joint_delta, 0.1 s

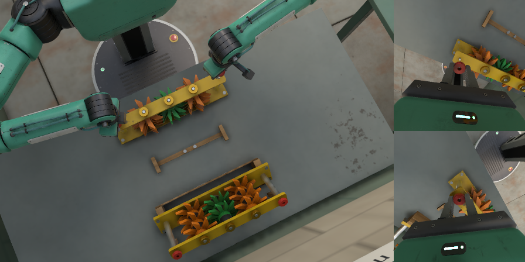R joints 100 51 -95 134 96 -87 20, 403 -182 161, 1 1 -100, -89 46 0, 28. L joints 114 50 -102 133 106 -85 -84, 399 188 208, 0 1 -100, 26 -96 -1, 28. Torso joints 627. Base. Camera 712 -60 1367, -14 8 -99, 43 90 1

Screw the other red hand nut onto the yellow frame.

R504502502500509495498490 L499500500502498501501472 B500500500
